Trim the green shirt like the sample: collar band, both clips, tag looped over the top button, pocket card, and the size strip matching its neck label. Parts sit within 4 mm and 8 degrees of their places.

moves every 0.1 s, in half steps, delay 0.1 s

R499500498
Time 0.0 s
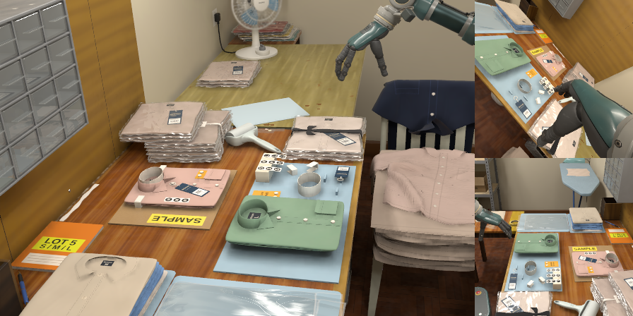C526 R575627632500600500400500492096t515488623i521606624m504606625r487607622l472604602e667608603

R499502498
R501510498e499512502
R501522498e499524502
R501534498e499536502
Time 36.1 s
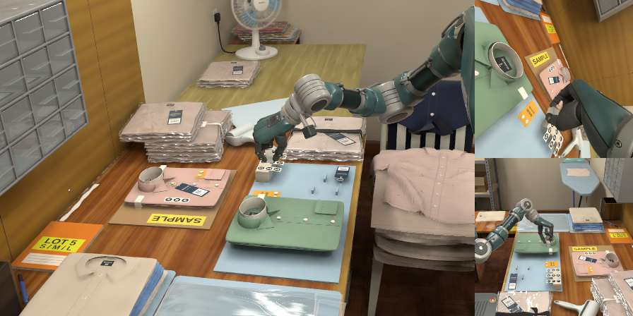C526 R507666589499593538400499500005t515532624i516560625m507545562r490542556l478542551e594646626

R442514374513536501500
R444520374512536499500
R446524380510534499500e426466358
R450526389510530499500e428440376
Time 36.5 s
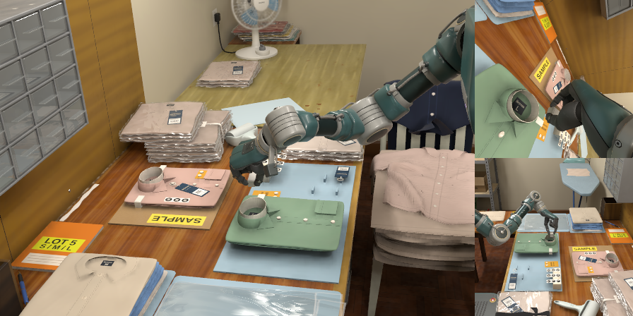C526 R494670563512589544404499528005t515532624i516560625m507545562r490542556l478542551e572646596

R462526417508524498500e443436401
R474524447504516499500e465452429
R489516474500508500500e484474463
hold
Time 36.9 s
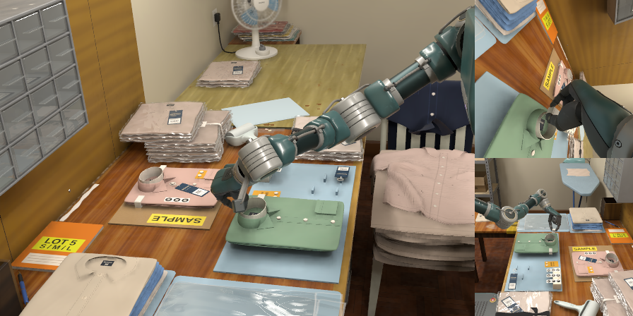C526 R486675547520586546409499542005t515532624i516560625m507545562r490542556l478542551e560635574

hold
hold
hold
hold
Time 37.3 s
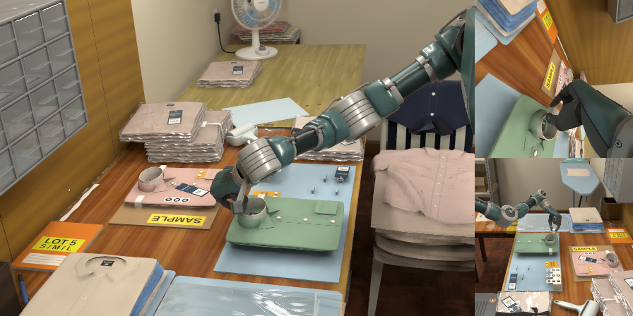C526 R486675547520587545410499543005t515532624i516560625m507545562r490542556l478542551e560634573

hold
hold
Rt502513496r500501500
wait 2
B500500504
B500500518
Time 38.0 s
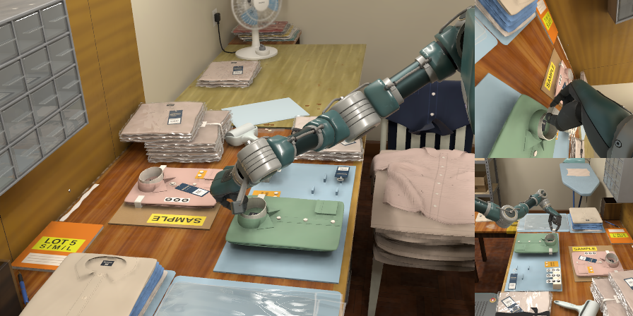C526 R486675547520587545409499543005t516532624i516560625m507545562r490543556l478542551e560634573

B500500537
B500500550
B500500552
R502498499 B500500543
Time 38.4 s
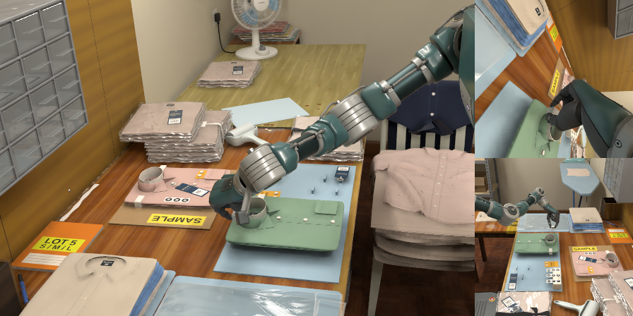C526 R486675534516587547406499534005t516532624i516560625m507545562r490543556l478542551e556634566

B500500526
hold
hold
hold
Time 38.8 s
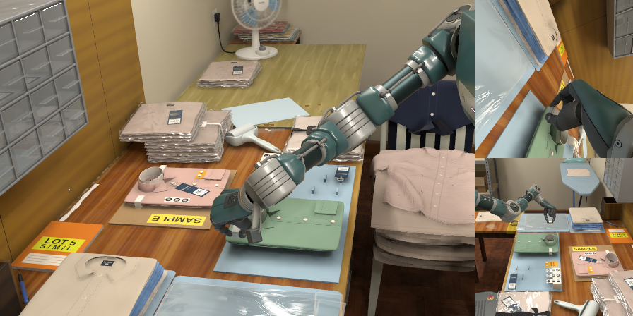C526 R486675520512587548403499525005t516532624i516560625m507545562r490543556l478542551e554634558

hold
R502500499
hold
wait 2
R502524501e496496501
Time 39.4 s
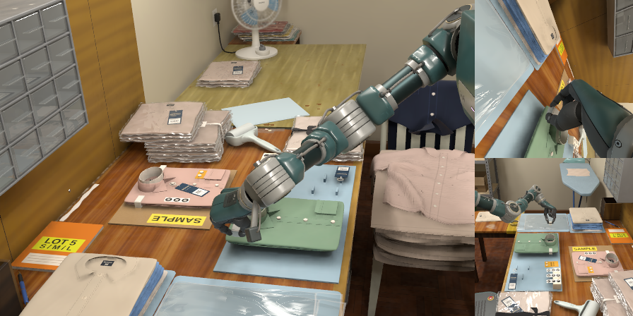C526 R486675521512587548403499526005t516532624i516560625m507545562r490543556l478542551e554634559

R502548501502498499500e494492500
R502562501504498499500e495490497
R502562501504498499500e497492490
R502554501e499492490
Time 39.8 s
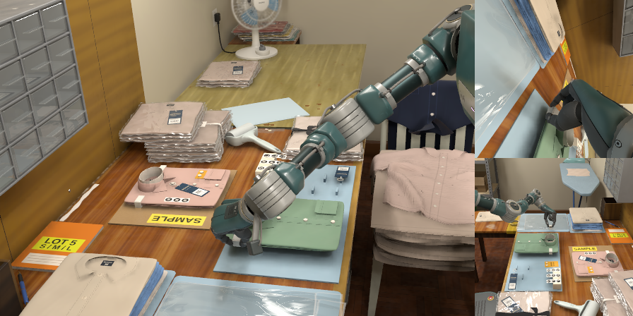C526 R486684521512586550403499525005t516532624i516560625m507545562r490543556l478542551e553633559

R502540501500498500500e497492490
R502522501
hold
hold
